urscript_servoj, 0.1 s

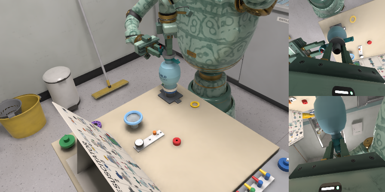R joints 28 46 -52 124 132 -37 -67, 332 -6 206, 0 100 -2, -100 0 1, 21. L joints 135 16 -117 126 133 -69 83, 333 48 245, 1 -1 -100, 51 86 0, 29. Torso joints 315. Base. Camera 881 707 712, -41 -66 -63, -80 59 -10
servoj([0.4955, 0.8063, -0.9015, 2.1660, 2.2957, -0.6456, -1.1631]) # right
rq_move(207) # right
servoj([2.3612, 0.2864, -2.0425, 2.1934, 2.3151, -1.2117, 1.4434]) # left
rq_move(188) # left
set_torso([0.315])
set_base([0.000, 0.000, 0.0000])

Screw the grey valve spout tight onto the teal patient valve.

servoj([0.4958, 0.8071, -0.9018, 2.1670, 2.2954, -0.6446, -1.1618]) # right
rq_move(255) # right
servoj([2.3618, 0.2882, -2.0436, 2.1948, 2.3159, -1.2114, 1.4491]) # left
set_base([0.000, 0.000, 0.0002])
